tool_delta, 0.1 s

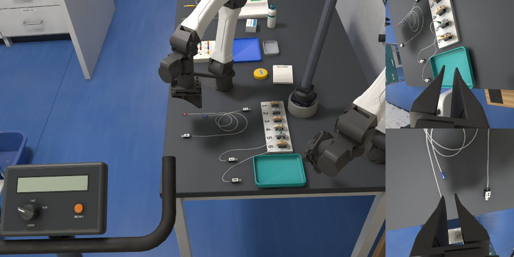R -55 963 1051, -4 100 -8, 2 -8 -100, 18. L 274 915 794, -46 74 49, 64 66 -39, 17. Camera 1034, -6 72 69, 100 8 0

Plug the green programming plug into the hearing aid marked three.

R501494513507495497500 L514485521487506530500
